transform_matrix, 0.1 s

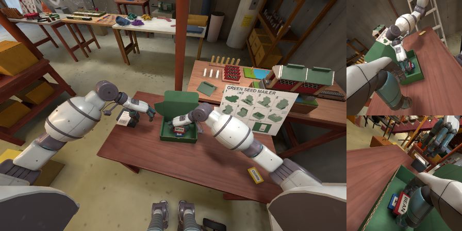R 516 -42 38, 10 -2 -99, 16 99 0, 72, tips 21 12 153, 30 104 155, 6 105 155. L 509 177 173, 0 0 -100, -16 99 0, 58, tips 21 -19 153, 30 -97 155, 6 -97 154. Base. Head 0 54. Camera 122 0 744, 59 0 -81, 0 -100 0
right matrix: -0.983 0.155 0.102 0.516 0.154 0.988 -0.017 -0.042 -0.104 -0.001 -0.995 0.038; gripper: 0.072; thumb: 0.021 0.012 0.153; index: 0.030 0.104 0.155; middle: 0.006 0.105 0.155
left matrix: -0.987 -0.160 -0.002 0.509 -0.160 0.987 0.002 0.177 0.001 0.002 -1.000 0.173; gripper: 0.058; thumb: 0.021 -0.019 0.153; index: 0.030 -0.097 0.155; middle: 0.006 -0.097 0.154
base: 0.000 0.000 0.000
head: 0.000 0.942

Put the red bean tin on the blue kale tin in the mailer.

right matrix: -0.983 0.155 0.102 0.516 0.154 0.988 -0.017 -0.043 -0.103 -0.001 -0.995 0.038; gripper: 0.058; thumb: 0.021 0.017 0.153; index: 0.030 0.101 0.155; middle: 0.006 0.104 0.155
left matrix: -0.987 -0.160 -0.002 0.509 -0.160 0.987 0.002 0.177 0.002 0.002 -1.000 0.173; thumb: 0.022 -0.019 0.154
